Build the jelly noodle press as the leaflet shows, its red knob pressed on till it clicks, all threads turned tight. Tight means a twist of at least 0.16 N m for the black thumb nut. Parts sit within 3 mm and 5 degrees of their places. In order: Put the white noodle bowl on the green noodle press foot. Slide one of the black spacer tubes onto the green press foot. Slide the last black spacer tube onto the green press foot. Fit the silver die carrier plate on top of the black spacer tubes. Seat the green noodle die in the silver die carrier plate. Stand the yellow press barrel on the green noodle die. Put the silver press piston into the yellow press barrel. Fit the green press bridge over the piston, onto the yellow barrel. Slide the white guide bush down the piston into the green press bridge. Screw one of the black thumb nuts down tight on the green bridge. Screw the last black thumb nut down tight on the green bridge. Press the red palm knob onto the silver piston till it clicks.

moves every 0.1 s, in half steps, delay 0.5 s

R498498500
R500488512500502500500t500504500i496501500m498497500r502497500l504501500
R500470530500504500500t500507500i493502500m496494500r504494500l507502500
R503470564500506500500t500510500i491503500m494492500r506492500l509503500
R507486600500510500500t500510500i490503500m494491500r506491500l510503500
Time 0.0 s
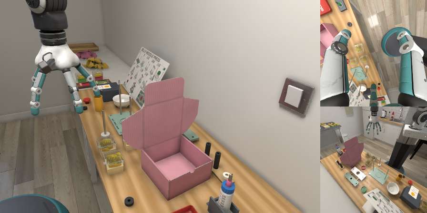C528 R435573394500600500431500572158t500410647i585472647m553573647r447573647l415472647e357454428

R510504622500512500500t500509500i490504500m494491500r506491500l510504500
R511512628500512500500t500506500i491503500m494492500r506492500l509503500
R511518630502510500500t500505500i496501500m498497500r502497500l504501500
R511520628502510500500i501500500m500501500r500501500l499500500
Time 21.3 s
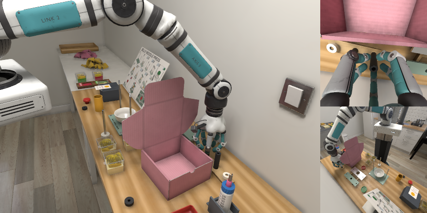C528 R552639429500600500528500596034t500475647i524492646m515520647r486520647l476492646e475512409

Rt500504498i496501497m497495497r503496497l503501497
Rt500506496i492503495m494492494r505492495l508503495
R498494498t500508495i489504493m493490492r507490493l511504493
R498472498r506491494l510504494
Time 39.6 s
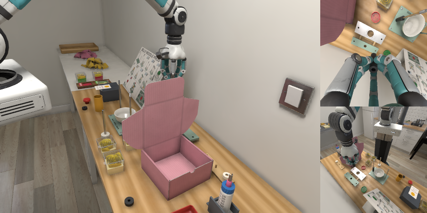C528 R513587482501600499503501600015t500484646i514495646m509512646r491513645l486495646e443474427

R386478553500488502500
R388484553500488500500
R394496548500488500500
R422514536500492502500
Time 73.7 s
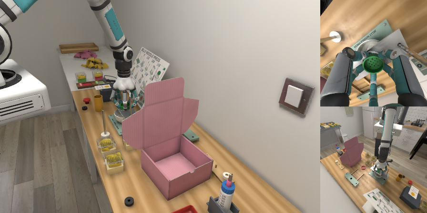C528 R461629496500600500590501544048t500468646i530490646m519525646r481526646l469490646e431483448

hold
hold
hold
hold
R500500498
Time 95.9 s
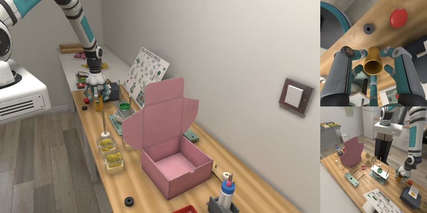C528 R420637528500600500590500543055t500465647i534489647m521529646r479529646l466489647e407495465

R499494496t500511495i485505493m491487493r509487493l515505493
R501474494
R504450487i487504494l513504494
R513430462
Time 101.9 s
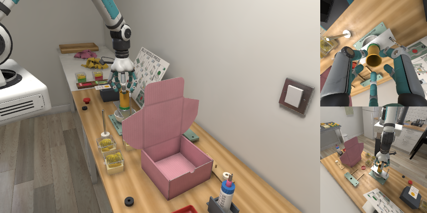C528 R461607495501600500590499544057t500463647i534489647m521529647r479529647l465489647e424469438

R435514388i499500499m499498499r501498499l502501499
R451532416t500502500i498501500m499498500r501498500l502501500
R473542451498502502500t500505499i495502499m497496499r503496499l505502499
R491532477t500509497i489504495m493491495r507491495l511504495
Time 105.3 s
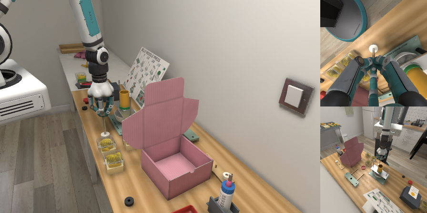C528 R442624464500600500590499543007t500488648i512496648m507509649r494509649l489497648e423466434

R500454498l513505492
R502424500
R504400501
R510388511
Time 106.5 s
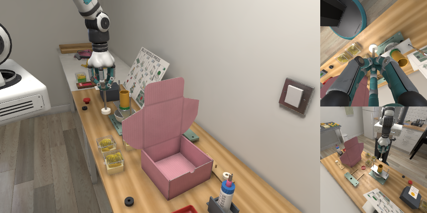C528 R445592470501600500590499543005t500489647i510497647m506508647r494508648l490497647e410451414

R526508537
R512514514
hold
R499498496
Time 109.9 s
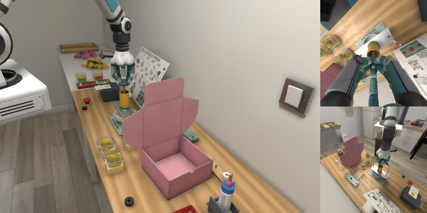C528 R461599495501600500589499545012t500485647i514496647m508511647r492511648l487496647e422465434

hold
Ri501500500
Rt500490504i513496504m506508503r494508503l487495505
Rt500467508i546485506m519527507r481527507l457486507
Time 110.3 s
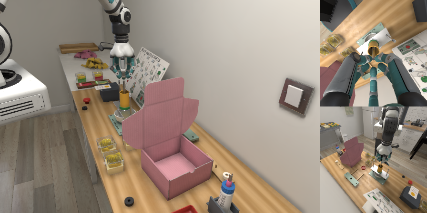C528 R461591495501600500589499545023t500480647i518494647m511515647r489515647l482494647e419462430

Rt500444504i568478498m533546504r467545504l432478498
Rt500443497i577475482m535549497r465549497l423475482
Rt500459492i553483480m526536493r474536493
Rt500480494r486519493
Ri512496491l489496491
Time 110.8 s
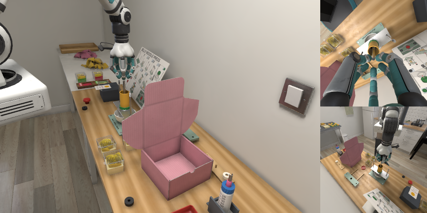C528 R461591495501600500589499545031t500476649i524492649m514519648r486519648l476492649e420462430

Ri509497493l492497493
hold
R502496498t500505500m499499500r501499500
R502484502t500508500m497496500r503496500
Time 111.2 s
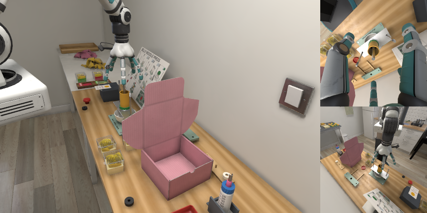C528 R461591495501600500589499545158t500412647i604466636m551570648r449570648l395466636e420462430

R507474509t500511500m495493500r505493500
R516474528t500510500m494492500r506492500
R529480544502500498500t500508500m494491500r506491500
R537492561t500506500m494491500r506491500
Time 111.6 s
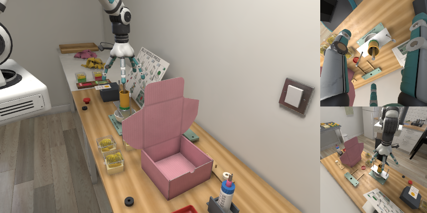C528 R461591495501600500589499545158t500410647i612463630m553573647r447573647l388463630e420462430

R542502567t500504500m494491500r507491500
R547514562502500498500t500504500m494491500r507491500
R556522550t500505500m494491500r507491500
R565530529t500507500m493492500r507491500
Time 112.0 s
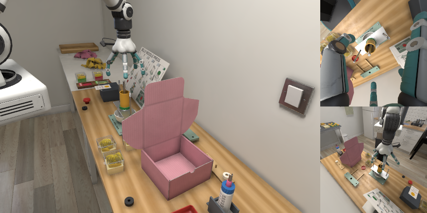C528 R464587500501600500589499545142t500423647i613463629m547565647r453564647l387463629e420462431

R570536508502500498500t500508500m493491500r507491500
R571538488503500495500t500508500m493491500r507491500
R569538472t500508500m493491500r507490500
R565538462504500497500t500508500m493491500r507490500
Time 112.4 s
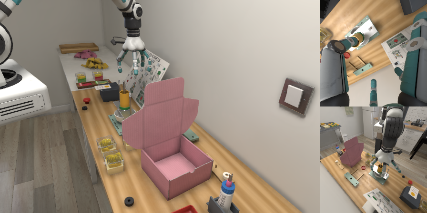C528 R474589514503600500589498545121t500429647i613463629m540554647r461554647l387463629e425470439

R563540458t500508500m493491500r504495500
R562538453502500498500t500509500m497495500r503496500
R560538451501500496500t500510500m497496500r502497500
R557536449t500511500
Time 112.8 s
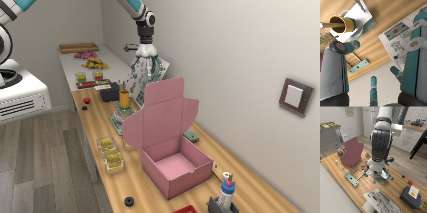C528 R489597515504600501589496545097t500438647i613463629m532544647r469544647l387463629e433480444

R557536447t500502499m498497499r502497499
R557536445502500498500t500505498i498501502m497495498r504495498l502501502
R557536445t500503500i500500499m500500499r500499500l500501500
R555536446502500498500t500505500i499500500m499499500r501499500
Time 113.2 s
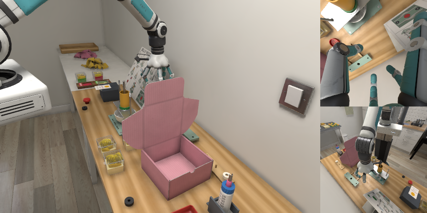C528 R503606506505600502589494545078t500448647i613463629m526536647r474536647l387463629e441485442

R555538447t500506499i497501503m498497499r502497499l501501501
R555540449501500496500t500501500i501500499m501501501r499501500l499499499
R552544452
R542546457m502503501
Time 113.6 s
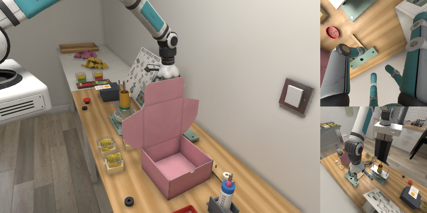C528 R515614495507600503589493545066t500455646i612464630m523532646r477532646l388463630e449490439

R534546467i504499496
R521540479502500498500i504499496
R507530491
R499514496i504498496
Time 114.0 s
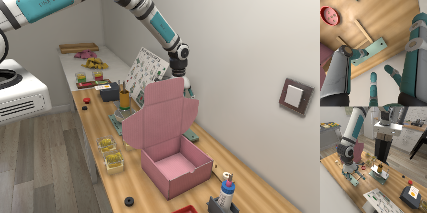C528 R527623484508600504589491545062t500460646i612464630m523531646r477531646l388464630e456496435

hold
hold
R500522500495502507500i502499498
R502546502492502513500i501500499
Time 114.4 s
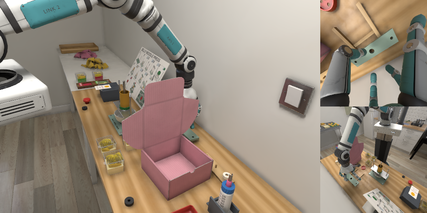C528 R533633478509599505589490545066t500459646i610465632m524533647r476533646l387463629e462505432

R500560500494500513500
R500556498497500508500
R497544496
R498528498
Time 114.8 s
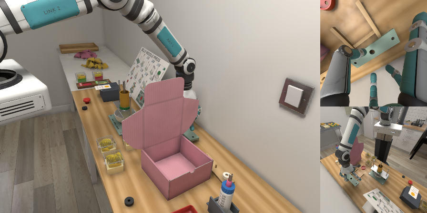C528 R533634478509600504589490545066t500459646i613463629m524534647r476533646l387463629e462505432

R500512498500500500500
hold
hold
hold
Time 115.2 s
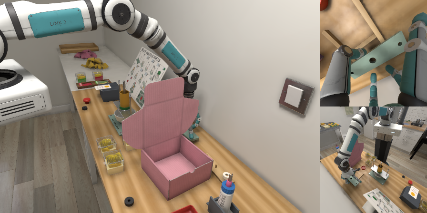C528 R533648478500600500590500544066t500459646i611464630m524534647r476533646l387463629e466522434

Rt500503500m498497500r502498500
Rt500507500m496494500r504495500
Rt500510500m494492500r506492500
Rt500505500m498497500r502497500
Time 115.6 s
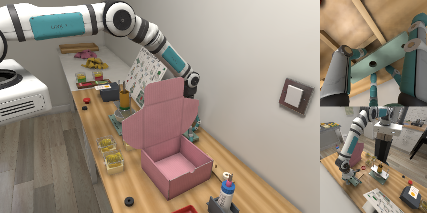C528 R534650478500600500590500544066t500459646i611464631m524534647r476533646l387463629e466524434

Rt500504498i500500499m497496498r502497499l501501501
Rt500511495i498501502m494492496r505493497l504501503
Rt500518491i495502504m491486493r509487494l506502506
Rt500518492i494502505l506502505
Rt500519492i494502505m492486494r508487494l506502505
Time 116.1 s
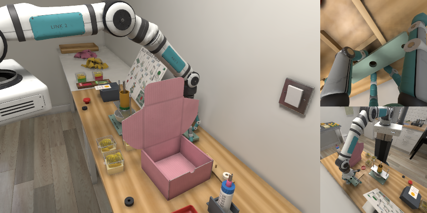C528 R534650478500600500590500544054t500465647i611464631m520528647r480529647l387463629e466524434

Ri494502505m493486494r506487494l506502505
R496482501i494502504l506502505
R494456503i497501502m494485494r505486494l506502504
R477430511
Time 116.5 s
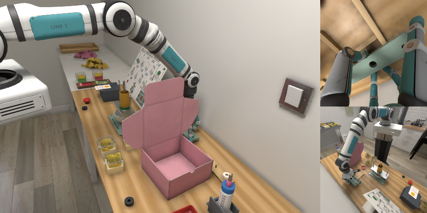C528 R534650478500600500590500544050t500467646i607465634m518527646r482527646l391465633e466524434

R451412523i496501502m495485495r505486495
R429406537r504486495l505502503
R416412545i495502503l507502504
R410420548i494502504
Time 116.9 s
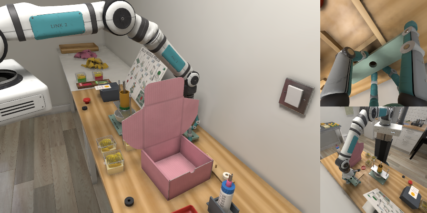C528 R533648478500600500590500544049t500467646i600468640m518527645r482527645l398467638e466523434

R408422550m496484494
R406422548
R406422546i496502502r504485495
R407422542
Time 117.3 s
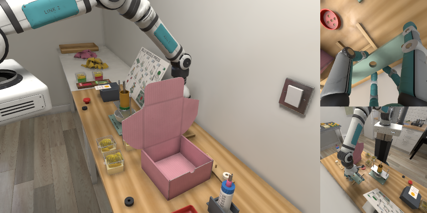C528 R522630485501600500590499544050t500467646i599467640m518527646r482527645l400467640e460505436

R407422538
R403420530i494503503m496483494r503485495l506503504
R400420521
R402428494
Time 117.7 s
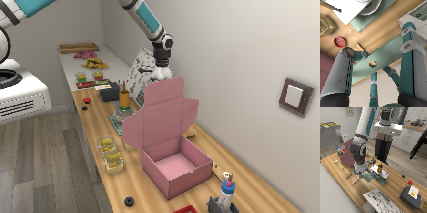C528 R502614496501600500590499544050t500467646i598467641m518527646r482527645l401467640e447488439

R407444459i494503504m497483493r503484494
R425472446
R455508458
R480526477
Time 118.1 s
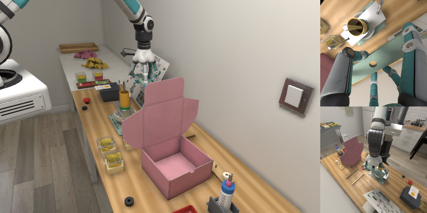C528 R481597504501600500590499544050t500467646i597467640m518527646r482527646l401467640e433475439

Rm498482494r502484494
hold
R499496496
hold
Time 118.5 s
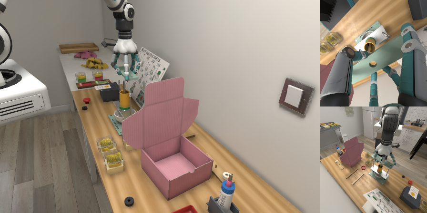C528 R463588497501600500590499544050t500467646i596467642m518527646r482527646l401467640e420462431

hold
R501518496500498502500m499482493
R501538494503496504500
R501546494
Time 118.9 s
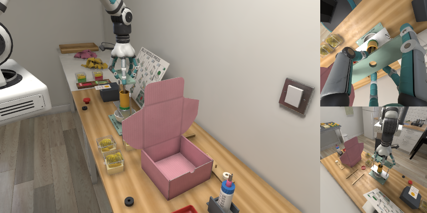C528 R462592496500600500590500544050t500467646i595467642m518527646r481527646l401467640e420462431

R501538494
R499528496
R499518496t500520491m500482493r501484494
R500508498
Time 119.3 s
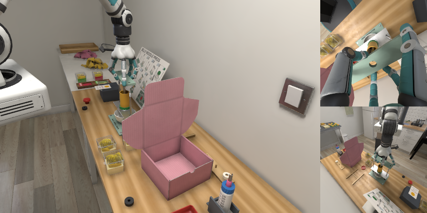C528 R462596496499600500589501545050t500467646i594467642m518527646r482527646l401467640e422464432

hold
hold
hold
R501512496
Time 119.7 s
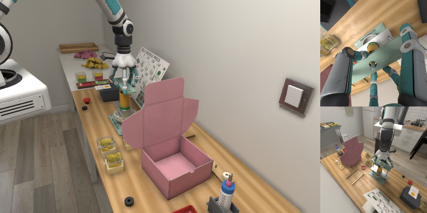C528 R462603495498600501589501546050t500467646i594466642m518527646r482527646l401467640e424467435

R501528496
R499522496m501482494r500484495
hold
hold
hold
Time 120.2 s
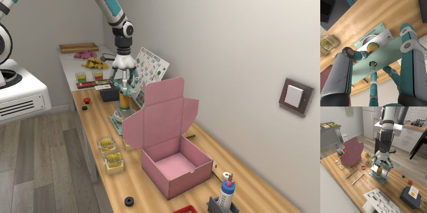C528 R462604496499600501589501546050t500467646i594466642m519527646r482526646l401467640e424467436

hold
hold
R500504498
R500510498
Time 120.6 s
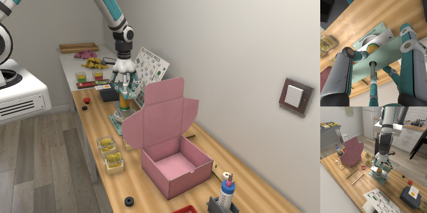C528 R462608495498600501589501546050t500467646i594466642m519527646r481526646l401467640e426469438

hold
R501500496m502482494r499484495
hold
hold
Rt500515494i498503502m498488496r503491497l504502503
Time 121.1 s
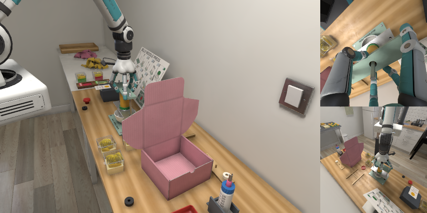C528 R462609495499600501589501546050t500467646i594466642m519527646r481527646l401467640e426470438

R500498498t500505498i499501501m501495499r500496499l501501501
R500496498t500499500i499500500m501500500r499500500l501500500
Ri500500499m501500500r499500500l501500500
R500494498i500501500m501500500r499500500
R500492498t500499500m501500500r499500500
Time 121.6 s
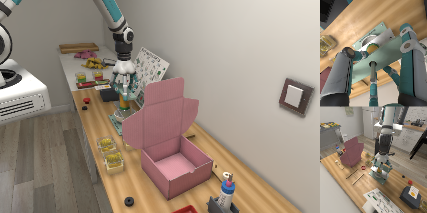C528 R462610495499600501589501546051t500466646i594466642m519528646r482527646l400466640e426470438

R499482496t500497500m502502500r497502500l501501501
R499470496t500496500m503503500r496504500l500501500
R500462498i501500500l499500500
R500464498i509498494m503503500l493498495
R500476498i513498492l490497493
R499490496i512498492l490498492
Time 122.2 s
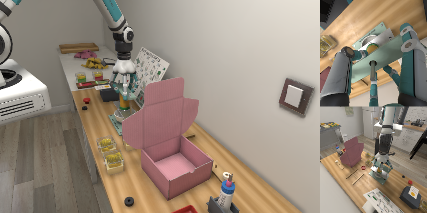C528 R462609496499600501589501546054t500464646i595466642m520529646r481528646l401466640e426470438

Ri511498492l492498494
Rl496499496
Rt500499500r499501500
Rt500492503i499501501m504506503r495506503l500501500
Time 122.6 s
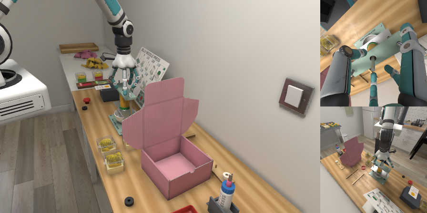C528 R462602496499600501589501546062t500460646i596466641m522532646r477532646l399466639e424467435

Rt500476504i490504507m514518504r486519504l508503506
Rt500461502i481506512m523531502r477532502l517506511
Rt500462498i479507512m525534498r475534498l519506511
Rt500474497m518525496l514504506
Rt500486497l507502502
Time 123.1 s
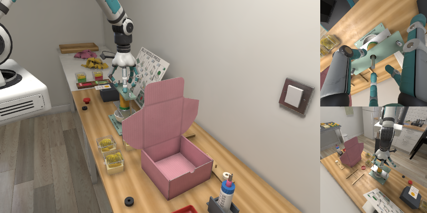C528 R462601495499600501589501546064t500460646i610464632m524533646r477532646l391464633e423466435

hold
Rr499502499
hold
R502494498t500504500i498501500m499499500r501499500l501501500
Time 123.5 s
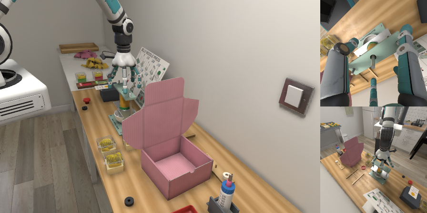C528 R462601495499600501589501546134t500424650i592470645m544560650r456560650l408470645e423466435

R502476498t500508500i495502500m497496500r503496500l505502500
R505454495t500511500i492503500m495493500r505493500l508503500
R519428491t500510500i491503500m494492500r506492500l510503500
R536412487t500508499i490503499m494492499r506492499l510503499
